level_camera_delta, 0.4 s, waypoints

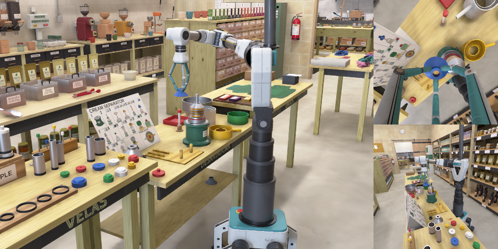R -32 467 2187, -1 100 0, 97 0 -26, 27, tips 0 -19 199, 17 10 199, -18 10 199. Base. Camera 773, 0 29 96, 100 0 0

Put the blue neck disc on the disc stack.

R583491505500500499485t500508498i489493496m511494496 B500499500
